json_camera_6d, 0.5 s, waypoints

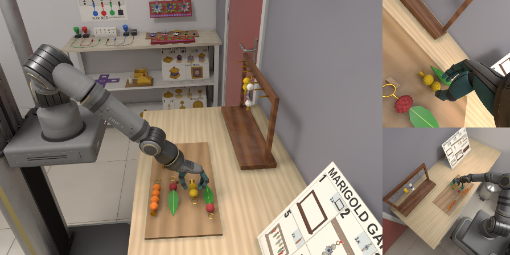R 5 182 908, 3 84 54, 100 -6 5, 33, tips 12 17 104, 18 62 105, 4 62 105. Base. Camera 703, -2 -84 -55
{"arm": {"position": [0.005, 0.182, 0.908], "rotation": [-0.074, -0.537, 0.841, 0.997, -0.061, 0.049], "gripper": 0.033, "thumb": [0.012, 0.017, 0.104], "index": [0.018, 0.062, 0.105], "middle": [0.004, 0.062, 0.105]}, "base": [0.000, 0.000, 0.000]}

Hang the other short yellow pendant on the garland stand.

{"arm": {"position": [0.007, 0.207, 0.926], "rotation": [-0.083, -0.541, 0.837, 0.996, -0.061, 0.060], "gripper": 0.034, "thumb": [0.012, 0.017, 0.104], "index": [0.018, 0.063, 0.105], "middle": [0.004, 0.063, 0.105]}, "base": [0.000, 0.000, 0.000]}
